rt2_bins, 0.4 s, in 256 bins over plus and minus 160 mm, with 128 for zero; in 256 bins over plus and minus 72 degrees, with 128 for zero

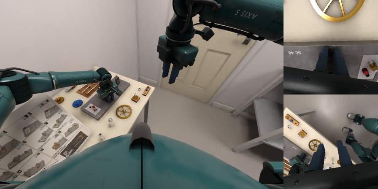R 395 -93 343, -1 1 -100, -88 -47 1, 28. L 523 198 40, 4 5 -100, -72 70 1, 14. Base. Head 0 50. Camera 106 0 593, 64 0 -77, 0 -100 0

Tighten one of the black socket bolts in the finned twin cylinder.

0 128 128 128 128 128 128 191 133 126 128 128 127 219 223 128 128 128 128 128
